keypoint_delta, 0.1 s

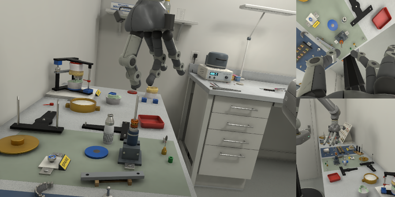R 4 106 576, 5 100 6, 63 -8 78, 30, tips 0 -28 176, 30 122 159, 0 25 178, -30 122 159. Camera 1181, 4 26 96, 99 -13 0

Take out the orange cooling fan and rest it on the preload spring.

R493535494497501495503501502t500500500i500502498m500500500r500503497
